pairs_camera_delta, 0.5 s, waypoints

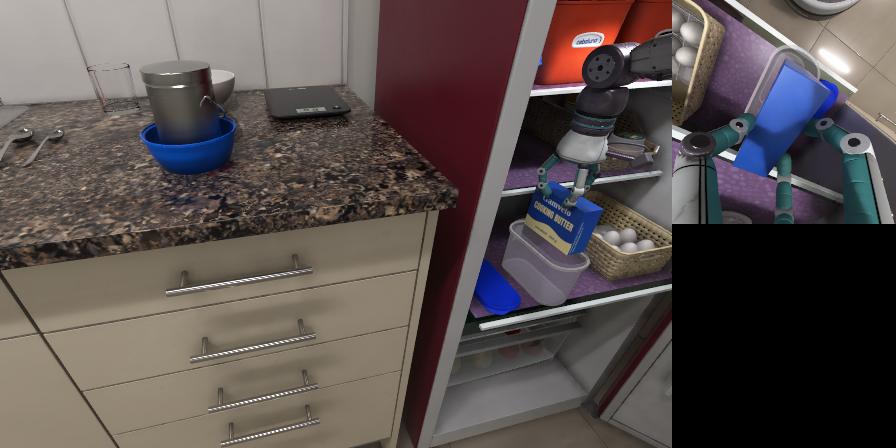R 429 -53 695, 0 83 56, -96 15 -22, 46, tips 0 -36 123, 22 13 122, -24 14 122. Camera 1162, 0 -83 -56

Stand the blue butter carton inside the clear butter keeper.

position x=-2 y=+48 z=+30 rotation rx=+0.3 ry=+0.4 rz=+0.3 grip=-15 thumb thumb_x=+0 thumb_y=+16 thumb_z=-4 index index_x=-4 index_y=-10 index_z=-3 middle middle_x=+2 middle_y=-10 middle_z=-2
